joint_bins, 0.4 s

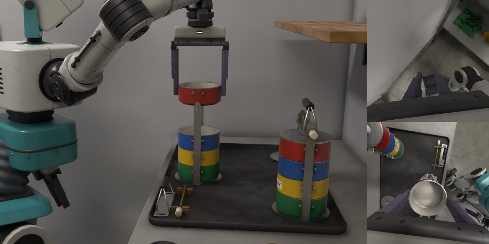R joints 17 123 4 107 -53 100 -23, 307 -431 1066, 1 0 -100, -64 76 -1, 112. L joints -46 8 -10 134 7 -68 9, 211 158 589, 29 -22 -93, -6 -98 21, 40. Torso joints 267. Base. Camera -541 -1242 1265, 68 70 -24, 72 -70 0

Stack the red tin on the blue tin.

142 108 97 155 104 108 140 203 128 128 128 128 128 128 128 79 128 128 128 128
